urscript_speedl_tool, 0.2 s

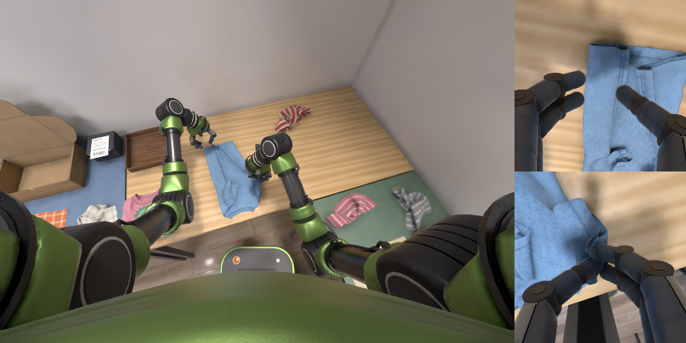R 16 723 341, 12 99 4, 99 -12 8, 0, tips 0 -6 145, 12 4 147, -12 6 147. L -241 739 523, 0 100 0, 94 0 34, 30, tips 0 24 145, 12 -23 147, -12 -23 146. Base. Head 0 63. Camera 829, 0 89 45, 100 0 0

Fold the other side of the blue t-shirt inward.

speedl(in_tool([0.008, 0.045, 0.054, -0.09, -0.01, 0.00]), a=5) # right
rq_move(255) # right
set_thumb([0.000, 0.000, 0.000]) # right
set_index([0.000, 0.000, 0.000]) # right
set_middle([0.000, 0.000, 0.000]) # right
speedl(in_tool([0.000, 0.000, 0.000, 0.00, 0.00, 0.00]), a=5) # left
rq_move(194) # left
set_thumb([0.000, 0.000, 0.000]) # left
set_index([0.000, 0.000, 0.000]) # left
set_middle([0.000, 0.000, 0.000]) # left
set_base([0.000, 0.000, 0.00])
set_head([0.00, 0.00])
